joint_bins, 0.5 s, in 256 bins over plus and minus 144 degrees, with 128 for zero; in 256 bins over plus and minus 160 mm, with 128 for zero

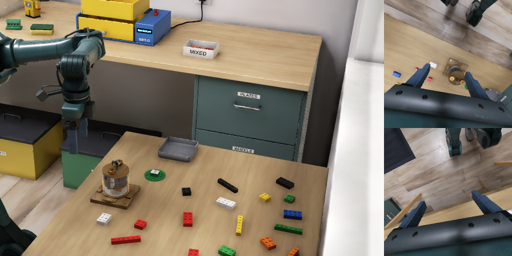R joints 97 64 -83 129 -79 98 -115, 341 -239 165, 0 0 -100, 0 100 0, 110. L joints 101 24 -86 89 -80 99 -95, 473 74 205, 0 1 -100, -33 94 1, 83. Torso joints 280. Base. Camera 1274 -1007 946, -36 81 -46, 90 43 5

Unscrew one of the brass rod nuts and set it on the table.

128 128 128 128 128 128 128 255 125 130 125 119 125 125 145 116 128 128 128 128
